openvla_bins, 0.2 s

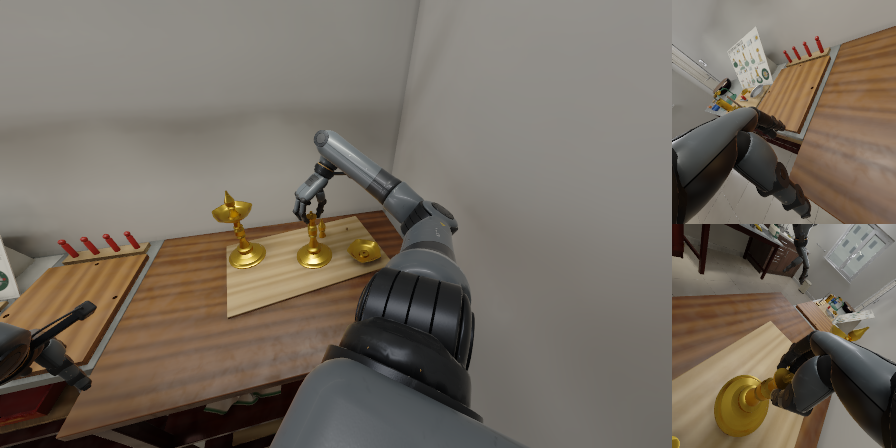R -77 -25 728, 0 79 61, -84 34 -43, 26, tips 17 27 123, 26 70 124, 6 70 124, -13 40 65. L -496 262 411, 0 79 61, 91 26 -33, 96, tips 17 13 122, 29 -106 123, 6 -107 125, -18 -107 121. Base. Head -65 38. Camera 618, 0 -79 -61

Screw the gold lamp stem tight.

128 128 128 128 140 137 30 128 128 128 128 128 128 128 128 128 128 128 127 128 128 128 128 128 128 255 128 128 128 128 128 128 128 128 128 128 128 128 128 128 128 128 128
